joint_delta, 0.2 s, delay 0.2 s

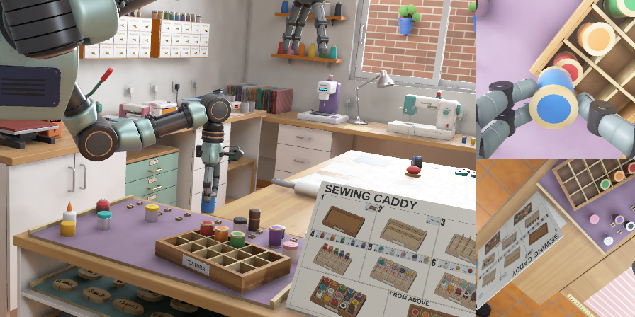R joints 108 -22 7 7 -113 -66, 625 3 1413, 0 0 -100, 0 100 0, 126, tips 0 -75 146, 12 74 147, -12 74 147. L joints 24 10 86 10 -109 63, 536 304 995, 0 0 -100, -44 -90 0, 29, tips 0 24 145, 12 -23 146, -12 -23 147. Torso joints 882. Base. Camera 13 -1156 1436, 37 90 -21, 93 -36 7

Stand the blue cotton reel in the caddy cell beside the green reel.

R501500499500500500500t500500500i500500500m500500500 L587361414369503511485t500488496i500509498m500511497 B500500500
